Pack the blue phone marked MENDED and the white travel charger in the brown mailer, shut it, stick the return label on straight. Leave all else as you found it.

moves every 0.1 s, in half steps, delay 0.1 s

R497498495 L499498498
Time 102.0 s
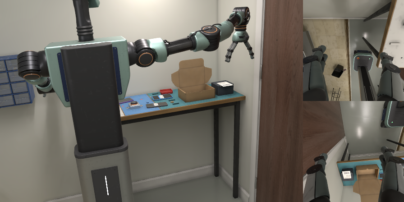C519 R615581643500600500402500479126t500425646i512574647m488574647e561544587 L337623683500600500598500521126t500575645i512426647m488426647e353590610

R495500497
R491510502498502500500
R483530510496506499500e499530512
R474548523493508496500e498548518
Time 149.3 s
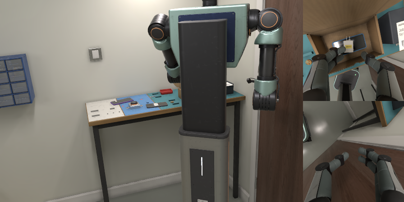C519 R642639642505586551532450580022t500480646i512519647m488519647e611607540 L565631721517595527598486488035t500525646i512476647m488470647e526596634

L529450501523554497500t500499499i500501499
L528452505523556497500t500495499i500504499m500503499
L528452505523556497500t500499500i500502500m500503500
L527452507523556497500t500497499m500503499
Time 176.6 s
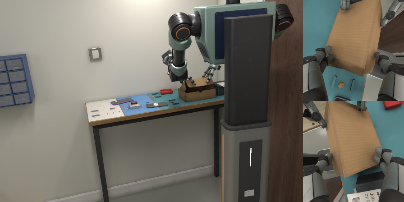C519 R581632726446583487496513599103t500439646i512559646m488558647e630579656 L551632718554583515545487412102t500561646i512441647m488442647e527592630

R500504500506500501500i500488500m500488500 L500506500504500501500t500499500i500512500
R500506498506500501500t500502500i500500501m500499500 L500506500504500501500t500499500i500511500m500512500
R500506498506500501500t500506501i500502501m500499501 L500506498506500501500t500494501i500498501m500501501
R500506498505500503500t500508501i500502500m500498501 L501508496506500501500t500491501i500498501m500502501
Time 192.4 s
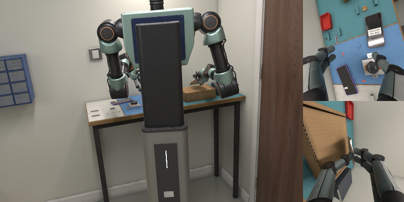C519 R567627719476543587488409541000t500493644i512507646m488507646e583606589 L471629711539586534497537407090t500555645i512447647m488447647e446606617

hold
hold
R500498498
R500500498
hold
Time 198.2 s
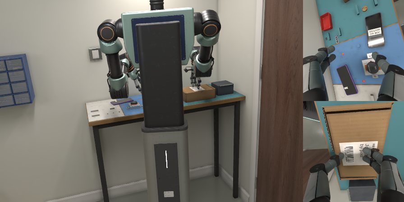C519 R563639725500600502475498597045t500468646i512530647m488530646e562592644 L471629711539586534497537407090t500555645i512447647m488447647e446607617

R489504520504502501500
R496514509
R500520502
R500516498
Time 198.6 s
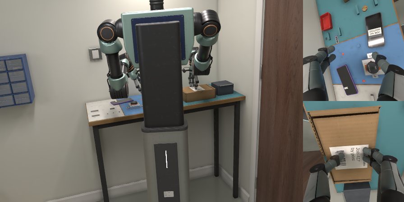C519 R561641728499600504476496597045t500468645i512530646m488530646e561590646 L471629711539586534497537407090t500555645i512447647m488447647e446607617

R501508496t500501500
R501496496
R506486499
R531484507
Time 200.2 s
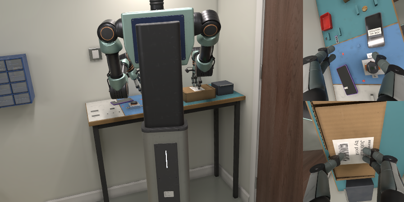C519 R566642726499600505476495597044t500469645i512530646m488530646e564592644 L471629711539586534497538407090t500555645i512447647m488447647e446607617

hold
R500496500
R499486498
R488484483
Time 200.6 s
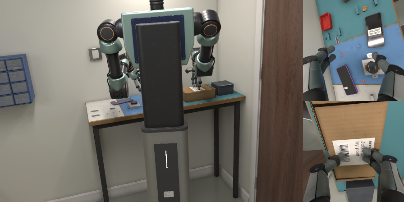C519 R566641726499600504476496597044t500469645i512530646m488530646e564592644 L471629711539586533497537407090t500555645i512447647m488447647e446607617

R477492468
R482508473
R493520488
R499518498
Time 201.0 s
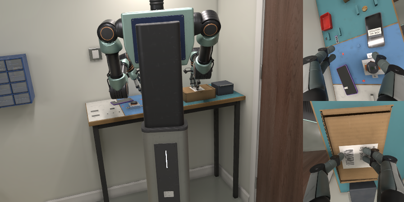C519 R563642722499600505476495597044t500469645i512530646m488530646e562595640 L471629711539586534497538407090t500555645i512447647m488447647e446607617

R500508500
R500496500
R506486501
R533484508
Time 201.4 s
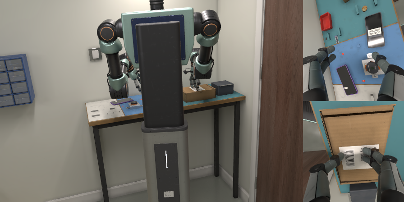C519 R563641722499600504476496597044t500469645i512530646m488530646e562594641 L471629711539586533497537407090t500555645i512447647m488447647e446607617

R556490513
R547508509
R520520503
R500516498
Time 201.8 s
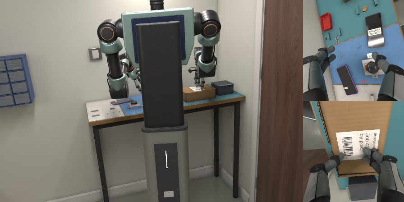C519 R571642724499600504476495597044t500469645i512529646m488530646e568593643 L471629711539586534497538407090t500555645i512447647m488447647e446607617

hold
hold
hold
hold
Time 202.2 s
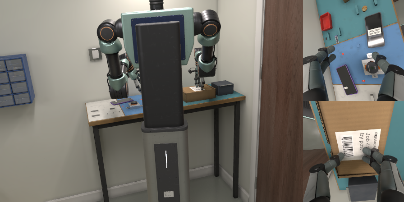C519 R571642724499600504476496597044t500469645i512529646m488529646e568592643 L471629711539586534497538407090t500555645i512447647m488447647e446606617

Ri500501501m500501501
hold
R499504498t500501501
R499498496
R500488492502500500500i500502501
R499474485508500502500t500497500i500505500m500505500
R498460473514500503500t500487500i500512500m500512500
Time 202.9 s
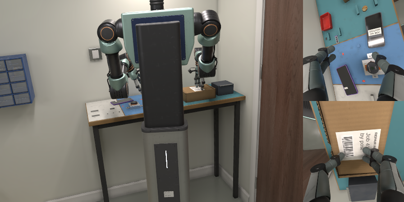C519 R571640724499600505476495597044t500469646i512530647m488530647e568594641 L471629711539586533497537407090t500555645i512447647m488447647e446607617

R499454461519500505500t500482499i500517499m500517499
R500452449525500506500
R499454444529500507500
R498458448527500508500m500504500
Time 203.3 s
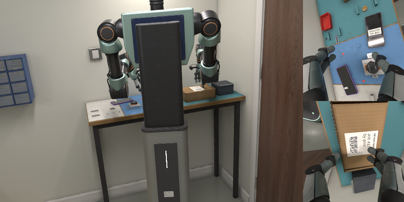C519 R571631716496598521477478595076t500453645i512546647m488545646e572602626 L471629711539586533497537407090t500555645i512447647m488447647e446607617

R498466456521500507500
R499476469516500504500
R499484479510500502500
R498490489
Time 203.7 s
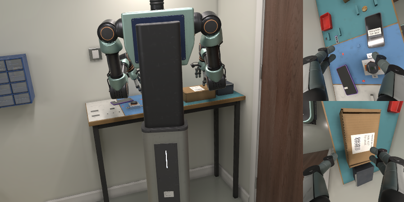C519 R571625708492593535478464591080t500451645i512548646m488548647e576605615 L471629711539586533497537407090t500555645i512447647m488447647e446606617

hold
hold
hold
hold
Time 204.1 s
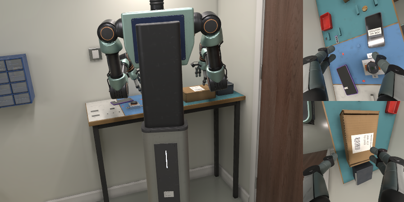C519 R570624708492593536478463590080t500451645i512548646m488548647e577605615 L471629711539586533497537407090t500555645i512447647m488447647e446606617

hold
hold
hold
hold
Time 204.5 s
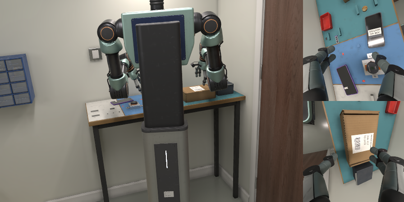C519 R570624708492593536478463590080t500451645i512548646m488548647e577605615 L471629711539586534497537407090t500555645i512447647m488447647e446607617

hold
hold
hold
hold
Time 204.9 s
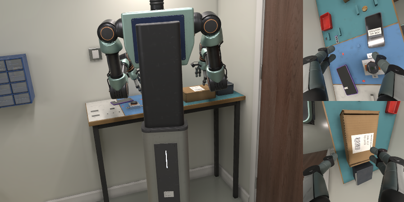C519 R570624708492593536478463590080t500451645i512548646m488548647e577605615 L471629711539586534497537407090t500555645i512447647m488447647e446607617

done
